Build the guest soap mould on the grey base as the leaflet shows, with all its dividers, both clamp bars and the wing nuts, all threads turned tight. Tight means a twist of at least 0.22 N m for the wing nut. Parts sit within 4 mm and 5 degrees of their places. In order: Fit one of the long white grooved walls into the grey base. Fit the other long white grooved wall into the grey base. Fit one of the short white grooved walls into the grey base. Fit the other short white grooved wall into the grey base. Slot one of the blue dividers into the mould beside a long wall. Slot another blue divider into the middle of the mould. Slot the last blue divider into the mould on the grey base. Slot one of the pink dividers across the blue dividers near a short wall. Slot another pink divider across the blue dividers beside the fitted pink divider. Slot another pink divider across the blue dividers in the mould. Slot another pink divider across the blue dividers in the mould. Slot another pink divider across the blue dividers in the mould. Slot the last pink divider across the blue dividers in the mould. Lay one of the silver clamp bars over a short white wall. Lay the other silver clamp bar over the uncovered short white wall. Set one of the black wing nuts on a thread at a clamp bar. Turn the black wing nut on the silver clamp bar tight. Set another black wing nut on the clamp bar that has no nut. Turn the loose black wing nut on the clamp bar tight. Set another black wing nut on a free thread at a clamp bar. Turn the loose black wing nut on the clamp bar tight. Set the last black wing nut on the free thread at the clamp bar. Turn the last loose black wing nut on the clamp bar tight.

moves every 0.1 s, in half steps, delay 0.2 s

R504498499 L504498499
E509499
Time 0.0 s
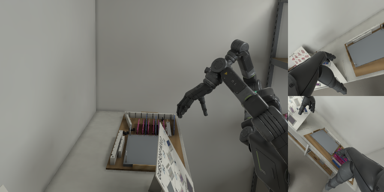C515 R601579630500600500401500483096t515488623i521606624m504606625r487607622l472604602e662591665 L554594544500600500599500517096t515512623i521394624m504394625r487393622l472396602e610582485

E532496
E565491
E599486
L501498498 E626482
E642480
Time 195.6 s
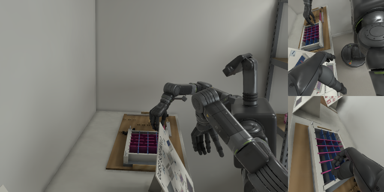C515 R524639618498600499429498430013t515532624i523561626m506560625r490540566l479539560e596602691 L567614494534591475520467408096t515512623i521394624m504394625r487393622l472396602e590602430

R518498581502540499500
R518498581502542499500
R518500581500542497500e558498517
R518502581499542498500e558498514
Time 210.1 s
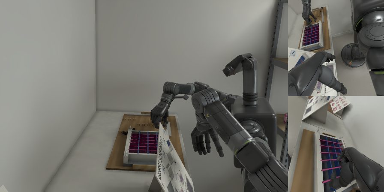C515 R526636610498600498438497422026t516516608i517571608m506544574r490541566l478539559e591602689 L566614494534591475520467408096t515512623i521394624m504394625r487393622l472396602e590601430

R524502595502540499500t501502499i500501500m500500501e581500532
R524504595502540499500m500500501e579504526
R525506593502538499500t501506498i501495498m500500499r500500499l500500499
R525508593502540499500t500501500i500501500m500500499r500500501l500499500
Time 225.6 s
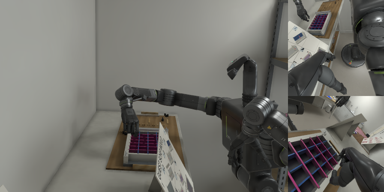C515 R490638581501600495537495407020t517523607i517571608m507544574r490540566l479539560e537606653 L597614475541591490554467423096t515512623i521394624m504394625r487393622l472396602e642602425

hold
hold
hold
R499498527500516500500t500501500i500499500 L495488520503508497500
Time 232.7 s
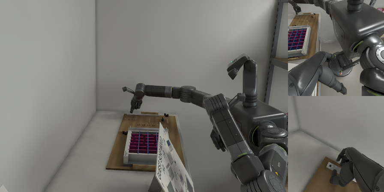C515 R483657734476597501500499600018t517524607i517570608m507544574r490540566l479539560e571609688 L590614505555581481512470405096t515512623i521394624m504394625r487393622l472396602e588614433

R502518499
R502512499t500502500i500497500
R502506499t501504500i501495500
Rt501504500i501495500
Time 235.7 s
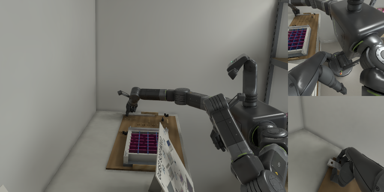C515 R475662734475597501500499600011t518528607i518564609m507545563r490542556l478542550e562611683 L590614505555581481512470405096t515512623i521394624m504394625r487393622l472396602e588614433

Rt499497499m500498507r500499506l500498505
Ri499503499m500498507l500498504
Rm500500506l501499506
Rm500501504r500500502
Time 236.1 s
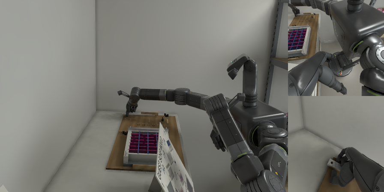C515 R475662734475597501500499600019t517523607i517570608m507543567r490541559l478541552e562611683 L590614505555581481512470405096t515512623i521394624m504394625r487393622l472396602e588614433

Rm500501503r500500502l501500504
Rr500500502l500500502
Rr500500502
Rr500500502
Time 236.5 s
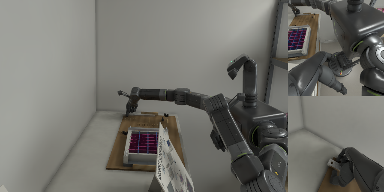C515 R475662734475597501500499600019t517523606i517570607m507544573r490540564l479539559e562611683 L590614505555581481512470405096t515512623i521394624m504394625r487393622l472396602e588614433

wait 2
R504470499499500496500t500501500
R510444499500500492500
R533428499500500485500
R562434500501500479500
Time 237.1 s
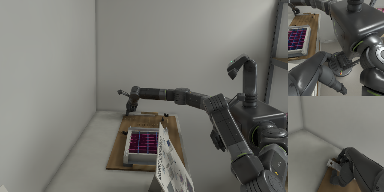C515 R475660734477597501500499600019t517523606i517570607m507544574r490540566l478539559e562611683 L590614505555581481512470405096t515512623i521394624m504394625r487393622l472396602e588614433

R585454502500500475500
R589478501500500475500
R571502502501500479500
R546516500500500484500
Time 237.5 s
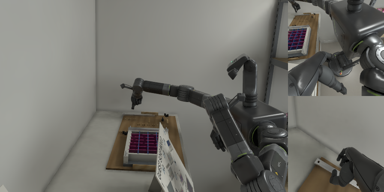C515 R490649734492600501500499600018t517524606i517570607m507544574r490540566l478539559e570607688 L590614505555581481512470405096t515512623i521394624m504394625r487393622l472396602e588614433

R522516498
R510508497499500496500
hold
hold
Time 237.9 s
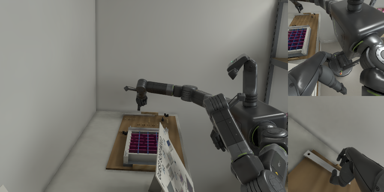C515 R496652734499600500500500600018t517524606i517570607m507544574r490540566l478539559e573608689 L590614505555581481512470405096t515512623i521394624m504394625r487393622l472396602e588614433

hold
R499510496
R499524496500502500500e498498499
R501532496500504500500
R501530496
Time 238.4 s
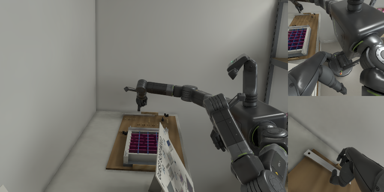C515 R496654733500600500501500600018t517524606i517570607m507544574r490540566l478539559e573608689 L590614505555581481512470405096t515512623i521394624m504394625r487393622l472396602e588614433

R501530496500502500500
R501526498
R502518499
R502512499t500502500i500498500
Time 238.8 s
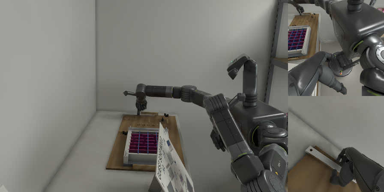C515 R495660733500600500502500600018t517524606i517570607m507544574r490540566l478539559e573608689 L590614505555581481512470405096t515512623i521394624m504394625r487393622l472396602e588614433

R501506498t501504500i501495500
R504504499
Rt500503500i500495500
Rt500502500i500495500
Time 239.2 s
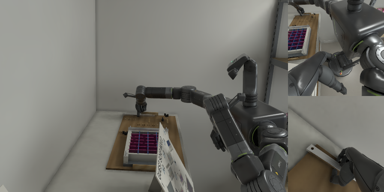C515 R495662733500600500502500600014t517526606i517567607m507544574r490540566l478539559e572609689 L590614505555581481512470405096t515512623i521394624m504394625r487393622l472396602e588614433

Rt500502500
Rt500502500i500501500
Rt500500499i500498499
Rt500503498i501494498m500500498r500500498l501500498
Rt501507497i502491496m500500497r500500497
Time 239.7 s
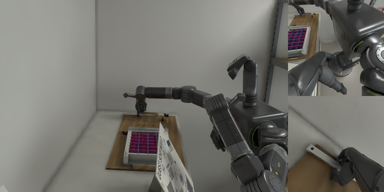C515 R495663733500600500502500600010t517529606i518564608m507544574r490540566l478539559e572609689 L590614505555581481512470405096t515512623i521394624m504394625r487393622l472396602e588614433

R504500499t501508497i502492496m500500497l501500497
R504498499t501509496i502490496m500500497r500500497
Rm500500497r500500497l500500498
Rm500500497r500500497l500500498
R504498499t500509496m500500497r500500497l500500498
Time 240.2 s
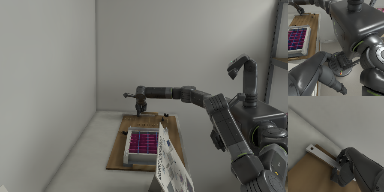C515 R495662733500600500502500600009t518530606i519562608m506544570r490540562l479539556e572609689 L590614505555581481512470405096t515512623i521394624m504394625r487393622l472396602e588614433

hold
Rm500500497r500501497l500501498
hold
Rm500500497l500501498
R504494499
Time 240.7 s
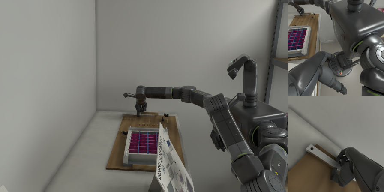C515 R495662733500600500502500600009t518530607i519563608m506544567r490540559l479540553e572609689 L590614505555581481512470405096t515512623i521394624m504394625r487393622l472396602e588614433

R504474499500500500500m500501498r499501499l500501499
R503452495500496500500
R503432481500482500500t500505497i500493496l500501499
R505424464500468500500t500503498i500495497r500502499
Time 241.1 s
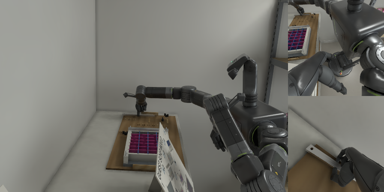C515 R496661733500600500502500600009t518530607i519563608m506545564r490541557l478541552e573609689 L590614505555581481512470405096t515512623i521394624m504394625r487393622l472396602e588614433

R508432446501458502500t500504498i500494497
R510446431500456500500t500505498i501493497
R510460421500458500500t500506497i501492496
R508466415500458500500t501507497i502491496
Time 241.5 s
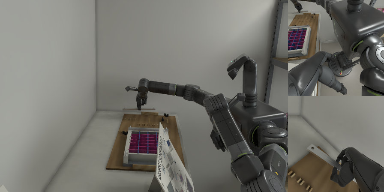C515 R496648727500600500484500599009t518530607i518563608m506545563r490543556l478542551e579607692 L590614505555581481512470405096t515512623i521394624m504394625r487393622l472396602e588614433

R510474414498458501500t501508496i502490495
R510476414498458501500
R510482413498458499500
R510484413500458500500
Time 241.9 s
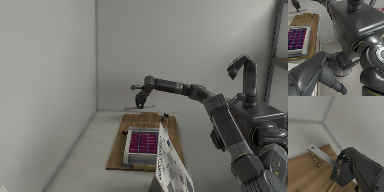C515 R497642711500600501456499590009t518530607i518563608m506545563r490543556l478542551e587607694 L590614505555581481512470405096t515512623i521394624m504394625r487393622l472396602e588614433

R509486411500456500500
R510486413500458500500
R510488412498458499500
R512492412498458499500
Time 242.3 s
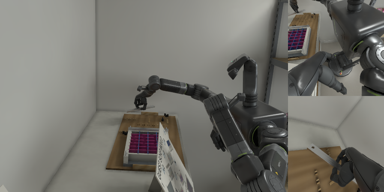C515 R499639694499600501432499574009t519530607i518563608m506545563r490543556l478542551e591607695 L590614505555581481512470405096t515512623i521394624m504394625r487393622l472396602e588614433

R512492412500458500500
R511494410500458500500
R509494411500458500500
R509496411498458501500
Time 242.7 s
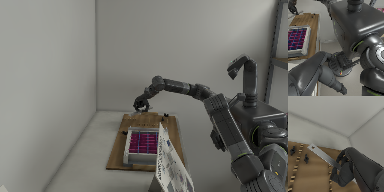C515 R500638677500600500414500551009t519530607i518563608m506545563r490543556l478542551e592607695 L590614505555581481512470405096t515512623i521394624m504394625r487393622l472396602e588614433

R509494411498458501500
R510494413500458500500
R511496410500456500500
R510498413500458500500
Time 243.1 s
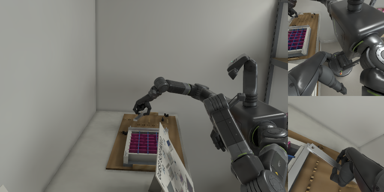C515 R501638660500600500403500525009t519530607i518563608m506545563r490543556l478542551e591607695 L590614505555581481512470405096t515512623i521394624m504394625r487393622l472396602e588614433

R511498410499458498500
R510496412499458498500
R510496413498458501500e466490488 Le500498500
R510498413498458501500
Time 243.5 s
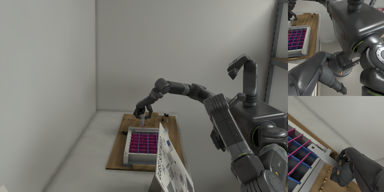C515 R502637642500600500400500496009t519530607i518563608m506545563r490543556l478542551e585606694 L590614505555581481512470405096t515512623i521394624m504394625r487393622l472396602e588614433

R512496412500458500500t499508496i502490495
R512498412500458500500
R511496410498458501500
R510496413498458501500
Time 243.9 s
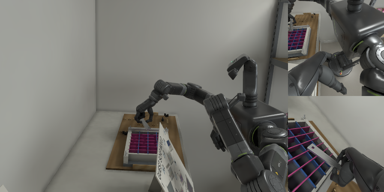C515 R504637623500600501407501464009t518530607i518563608m506545563r490543556l478542551e575604690 L590614505555581481512470405096t515512623i521394624m504394625r487393622l472396602e588614433

R510496412500458500500
R510498414500458500500
R512498412500458500500e444490461
R512498412498458501500e445486457
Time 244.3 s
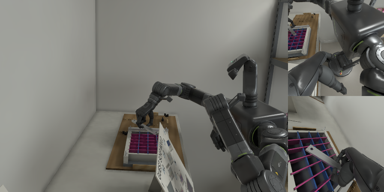C515 R505637608500600500419500442009t518530607i518563608m506545563r490543556l478542551e567604686 L590614505555581481512470405096t515512623i521394624m504394625r487393622l472396602e588614433

R512496412498458501500e444490453
R512496412500458500500
R510496412500458500500
R510498414498458501500
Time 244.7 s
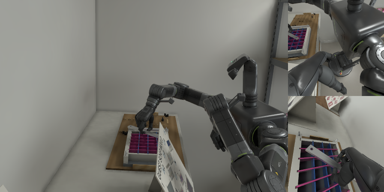C515 R506637590500600500439500421009t518530607i518563608m506545563r490543556l478542551e556602678 L590614504555581481512470405096t515512623i521394624m504394625r487393622l472396602e588614433

R512498414498458501500
R512498414498458501500
R512498412500458500500e452496428
R511504416500460500500
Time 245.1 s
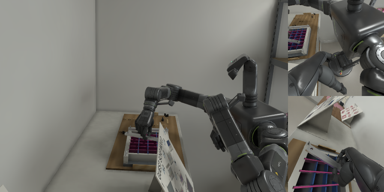C515 R507638573500600500464500407009t518530607i518563608m506545563r490543556l478542551e544602667 L590614504555581481512470405096t515512623i521394624m504394625r487393622l472396602e588614433

R508514431501464502500
R507524450498472501500
R505518474498484501500
hold
